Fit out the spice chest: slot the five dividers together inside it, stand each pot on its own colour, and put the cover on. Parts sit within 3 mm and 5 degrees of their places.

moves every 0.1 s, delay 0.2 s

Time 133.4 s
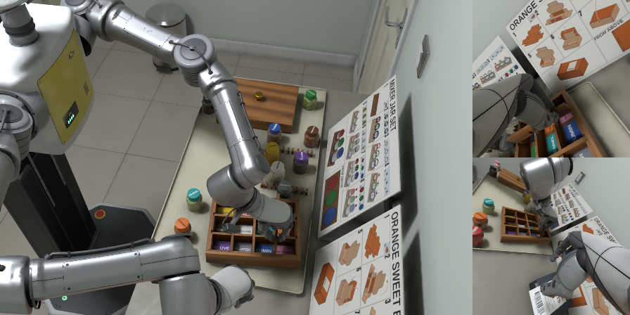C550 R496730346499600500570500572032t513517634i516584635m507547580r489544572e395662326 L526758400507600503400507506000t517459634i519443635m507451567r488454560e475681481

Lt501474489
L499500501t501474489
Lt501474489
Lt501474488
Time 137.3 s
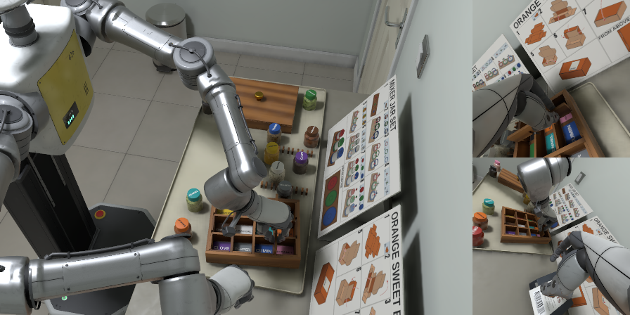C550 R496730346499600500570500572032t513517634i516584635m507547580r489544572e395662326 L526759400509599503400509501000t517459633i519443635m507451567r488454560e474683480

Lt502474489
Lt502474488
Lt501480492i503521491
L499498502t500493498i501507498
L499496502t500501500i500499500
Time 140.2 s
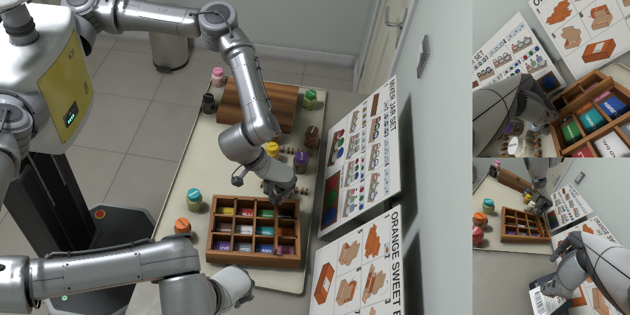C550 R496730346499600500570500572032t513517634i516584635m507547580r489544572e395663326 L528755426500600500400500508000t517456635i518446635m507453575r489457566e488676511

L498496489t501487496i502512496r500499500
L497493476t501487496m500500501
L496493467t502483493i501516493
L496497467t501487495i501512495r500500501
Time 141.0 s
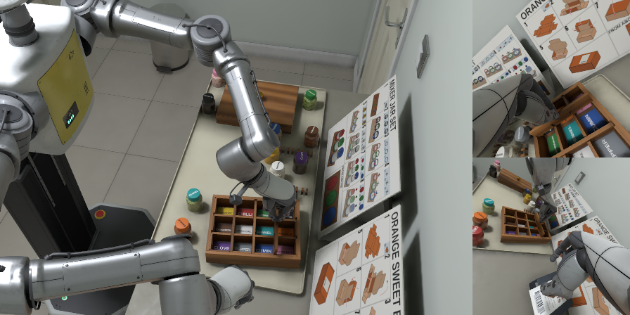C550 R496730345499600500570500572032t513517634i516584635m507547580r489544572e395663326 L527755412500600500400500508000t518455635i519444636m507453574r489456566e483679497

L499519502t504469486i506530485
L499518501t502481493i503518493r500500499
L500512502t502485494i503514494m500500501r500501501
Lt500498499i499499500m500500504r500501504
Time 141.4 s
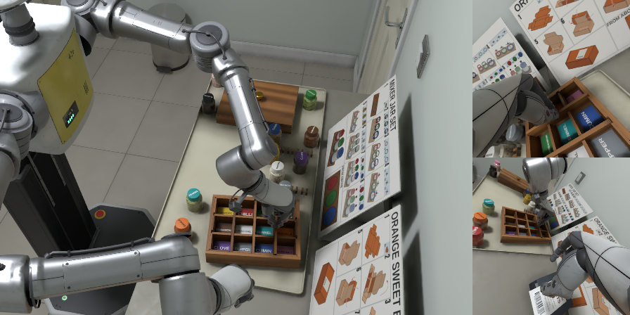C550 R496730346499600500570500572032t513517634i516584635m507547580r489544572e395663326 L527762412500600500400500508000t518455635i518446635m507453571r489455563e483683495

Lt503470488i503526487m500500502r500501502
Lt503473489i503526488
L499502502t503476491i504522490r500500499
L499494503t501489496i502510496m500500501r500500501
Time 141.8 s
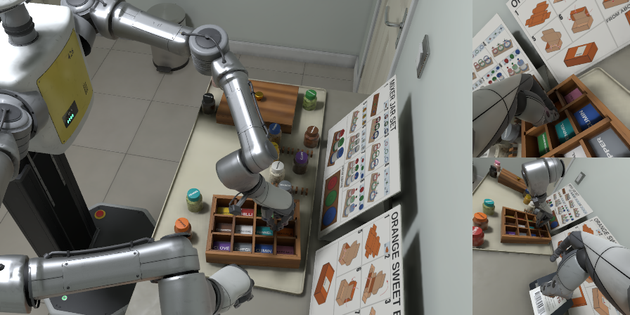C550 R496730346499600500570500572032t513517634i516584635m507547580r489544572e395663326 L527763412500600500400501508000t517455635i518445635m507453574r489456566e483684495

L500485505t498511499i499486501m500500504r500501504
L504478518t496526499i498471500m500500506r500501506
L507477534499500498500t496527499i498472500m500500505e513486533
L512483551499500497500t497520499i499481499e515489548
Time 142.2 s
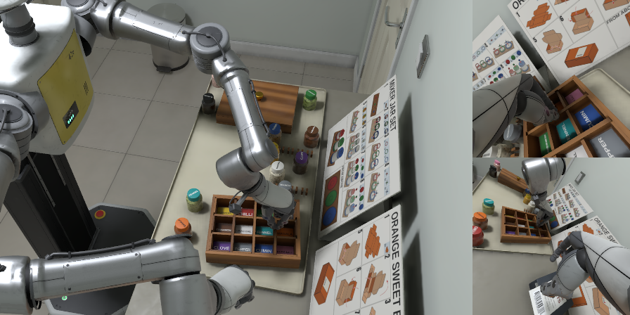C550 R496730346499600500570500572032t513517634i516584635m507547580r489544572e395663326 L527760413501600500400501508000t517459634i518440636m507453576r489456568e484680499

L514490561500500497500
L514497559500500498500
L511501548500500498500
L506503529
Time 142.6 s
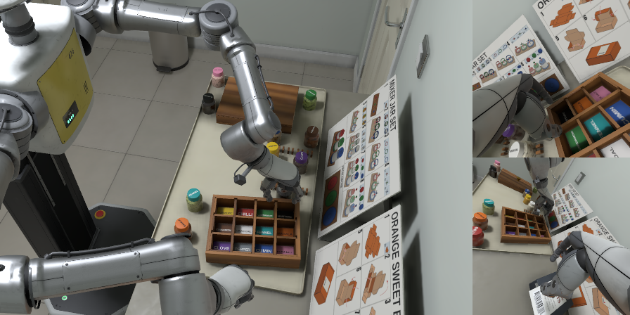C550 R496730346499600500570500572032t513517634i516584635m507547580r489544572e395662326 L533754434505600499400505508033t513484634i517415635m507453580r489457571e490675521

L502502512
L500500503501500500500
hold
hold
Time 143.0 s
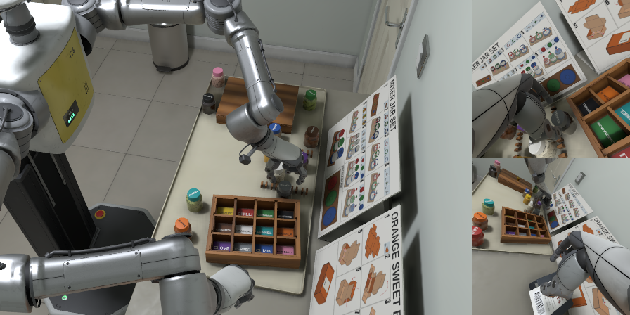C550 R496730346499600500570500572032t513517634i516584635m507547580r489544572e395662325 L535755444506600499401506508034t513485634i517415635m507453580r489457571e490674527

hold
L499506502t501496500i500503500
L498513503t501495500i500505500
L498515502
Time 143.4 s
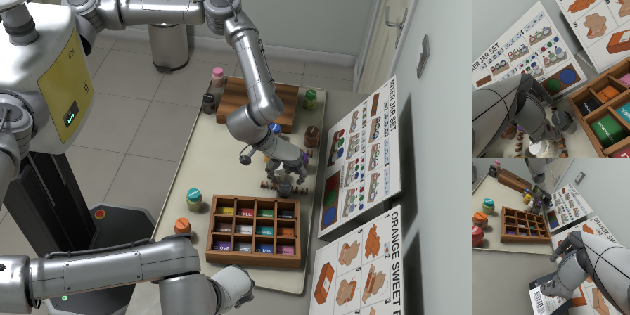C550 R496730346499600500570500572032t513517634i516584635m507547580r489544572e395662326 L535755444506600499401506508034t513484634i517415635m507453580r489457571e490675527

L499512501t500497500i499504500
L499507501i499504500
L498503501t500498500i500504500
Lt500497500i500504500
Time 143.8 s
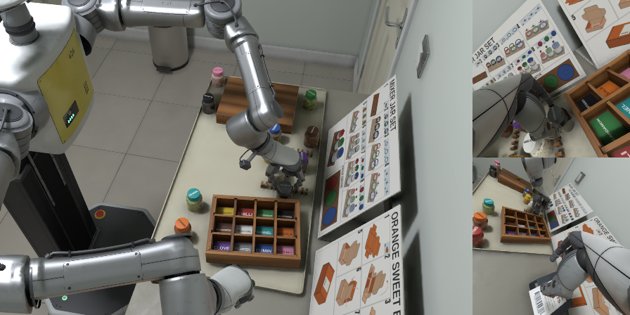C550 R496730346499600500570500572032t513517634i516584635m507547580r489544572e395662326 L535761444506600499400506508026t514479634i516420635m507453580r489457571e490678526

Li500504500
Lt501497500i500504500
Lt500497500i500504500
Lt500497500i500505500
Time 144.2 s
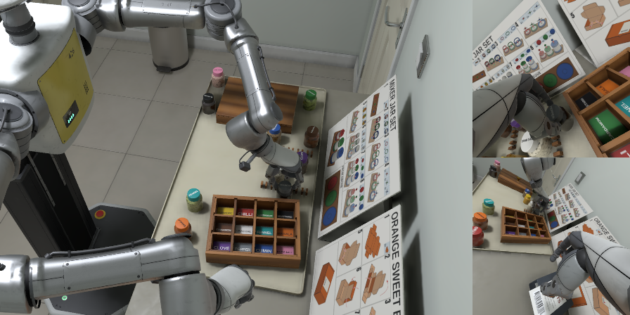C550 R496730346499600500570500572032t513517634i516584635m507547580r489544572e395662325 L535762444506600499401506508021t514477634i516425635m507453580r489457571e490678526

Lt500500501i500501500
L499497501t500494499i501506498m500500499r500500499
L499492501t501488498i502511497m500500496r500500497
L499476502t501485496i502514496
L498460500t501485497m500500497r500500497
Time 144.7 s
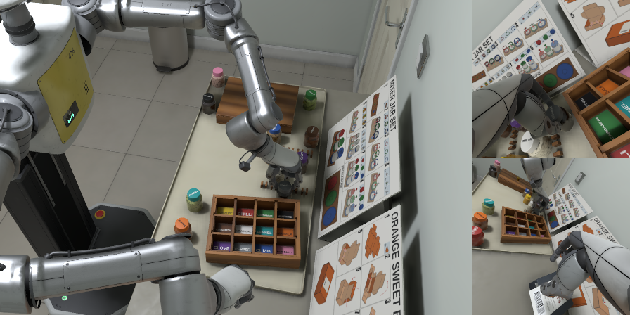C550 R496730346499600500570500572032t513517634i516584635m507547580r489544572e395662325 L535761444506600499401506508019t514475634i517428635m507453579r489457571e490677526

L493450492t501484496i502516496m500500497r500500497
L485452480t501484496m500500497r500500497
L474467464t501483496m500500497r500500497
L465485451t501483496m500500497r500499497
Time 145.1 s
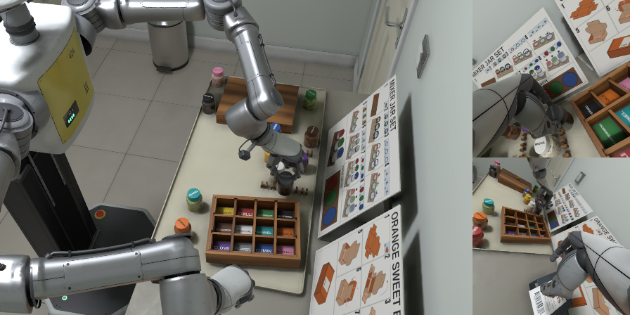C550 R496730346499600500570500572032t513517634i516584635m507547580r489544572e395662325 L533745442507600499401507508017t515474634i517428635m507453575r489457567e489667526

L460496444t501484496m500500497r500499497
L460499444t501483496m500500497r500499497
L460501445t501483496m500500497
L462504449t501483496m500499498r500499498
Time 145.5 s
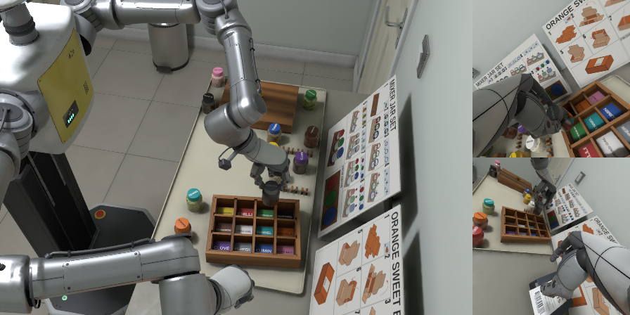C550 R496730345499600500570500572032t513517634i516584635m507547580r489544572e395662326 L519739421506600500401506508017t515474634i517428635m507453571r489456563e485665505

L471513462t501483496m500499498
L481520476t501483496r500498499
L492517491t501483496
L498508499t501483496
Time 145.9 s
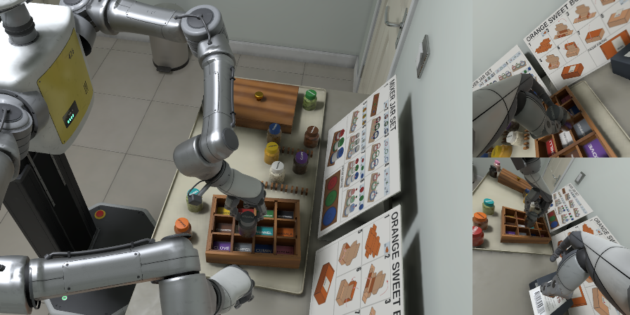C550 R496730345499600500570500572032t513517634i516584635m507547580r489544572e395662326 L506743401506600500400506508018t515474634i517428635m507452568r489455561e478670487

Lt502483496
L498499502t502483496
Lt502483496
L499499501t502483496
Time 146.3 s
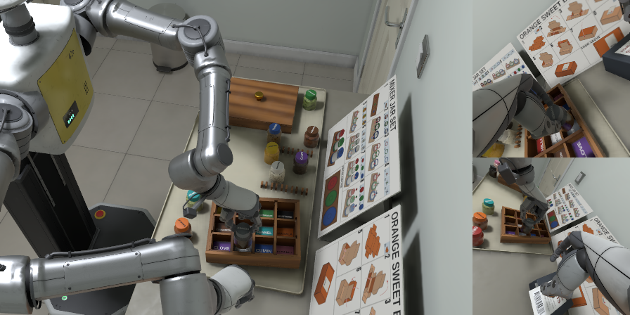C550 R496730346499600500570500572032t513517634i516584635m507547580r489544572e395662326 L505747400506600499401506508018t515474634i517428635m507452567r489453560e478671486

Lt502483496
Lt502483496
Lt502483496
Lt502483496
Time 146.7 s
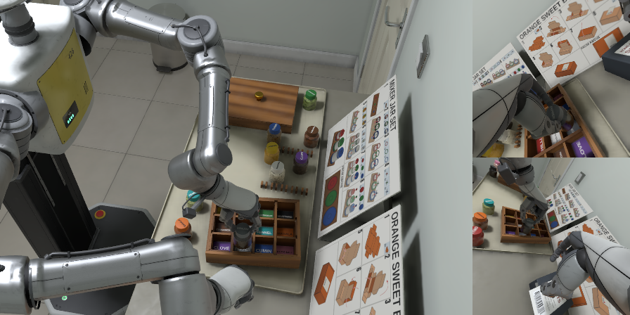C550 R496730346499600500570500572032t513517634i516584635m507547580r489544572e395662326 L505747400506600499401506508018t515474634i517428635m507452567r489453560e478671486

L499499501t502483496
Lt502483496
Lt502483496
Lt502483496
L500501502500500501500t502483496
L500504504499500502500t502483496
L500510504498500502500t502483496
L500516503t502483496
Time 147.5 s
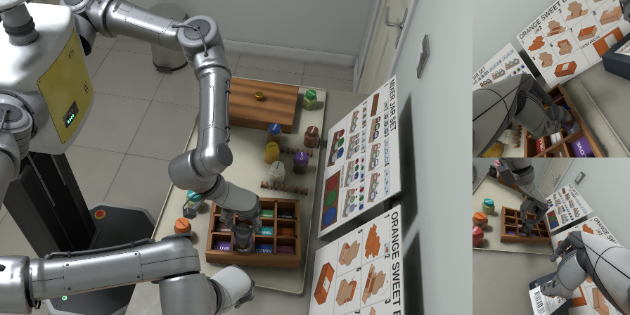C550 R496730346499600500570500572032t513517634i516584635m507547580r489544572e395662326 L505748400505600499400505508018t515474634i517428635m507452567r489453560e478672487

L499519501t502483496
L499519501t502483496e499518496
L499516501t502483496
L499510501
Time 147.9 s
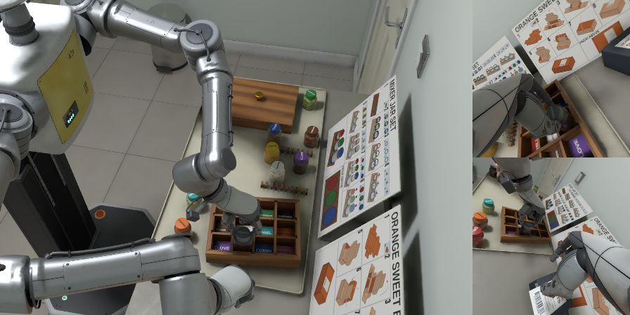C550 R496730346499600500570500572032t513517634i516584635m507547580r489544572e395662326 L505755400504600498400504508018t515474634i517428635m507452567r489453560e478677487

L499505502
hold
hold
hold
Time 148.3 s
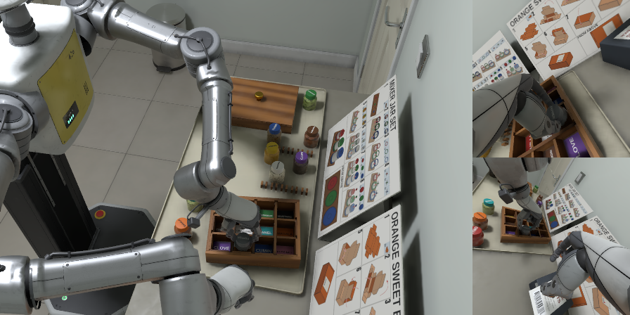C550 R496730346499600500570500572032t513517634i516584635m507547580r489544572e395663326 L505760400504600498400504508018t515474634i517428635m507452567r489453560e478680487

hold
hold
L499498501
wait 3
L498500501t501491498i501508498
Lt500501500i500501500
L499500501i500499500
hold
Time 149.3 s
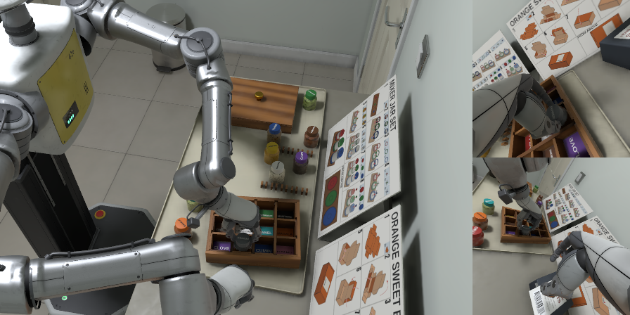C550 R496730346499600500570500572032t513517634i516584635m507547580r489544572e395663326 L505760400504600498400504508019t514475634i517428635m507452567r489453560e478680486

L499498501t500500499i500499500
L499495501t500501500i500499500
L499487501t499504500i500495500m500500501
L497480501t499508500i500490500m500501506r500502505
L484478500t499508500i500489500m500502508r500503507
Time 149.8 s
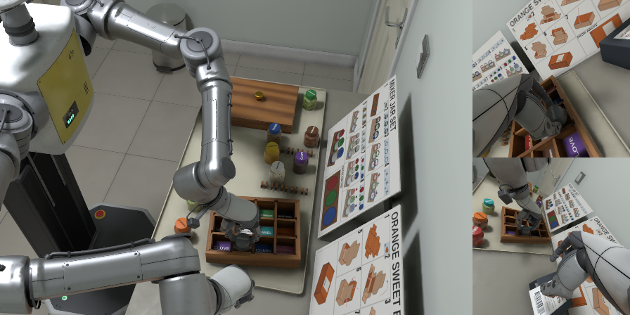C550 R496730346499600500570500572032t513517634i516584635m507547580r489544572e395663326 L505759400504600498400504508022t514477634i517426635m507452567r489453560e478678486

L468481498t499504500m500502508r500503507
L451489496501500500500m499500506r500501506
L440496494501500499500m499499504
L435502493501500499500m500499503r500500503e484502475
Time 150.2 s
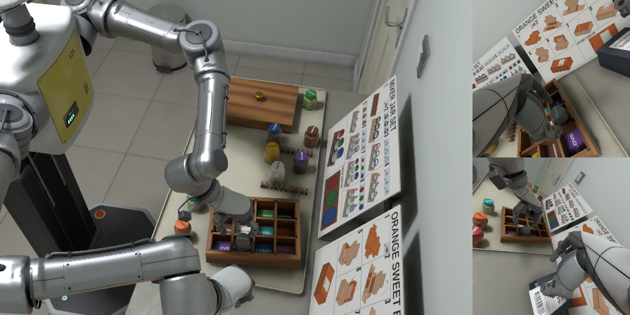C550 R496730346499600500570500572032t513517634i516584635m507547580r489544572e395663326 L497751399504600497400504508034t513484634i517415635m507454576r489457568e477673484

L436506494501500499500e482507473
L445509495
L457510496501500500500e485513480
L474507499e491513487
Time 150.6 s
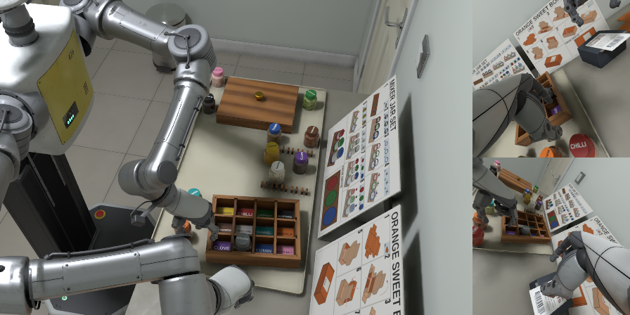C550 R496730346499600500570500572032t513517634i516584635m507547580r489544572e395663326 L471752396506600498400506508034t513484634i517414635m507453580r489457571e470673475

L489504501e496508495
L498501501e499506498
Le499503498
hold
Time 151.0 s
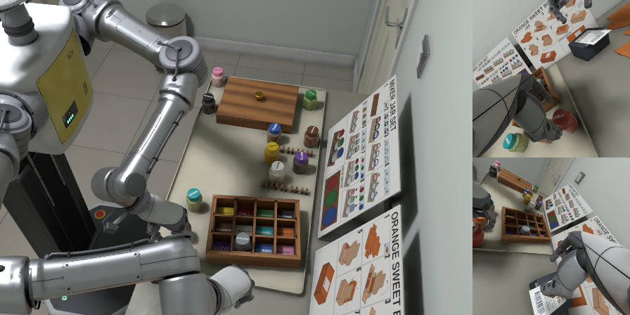C550 R496730346499600500570500572032t513517634i516584635m507547580r489544572e395663326 L462755395506600499400506508034t513484634i517414635m507453580r489457571e468677472

hold
L499506501t500499500i499502500
L500513501500501499500t501496500i500505500
L500516501i500505500
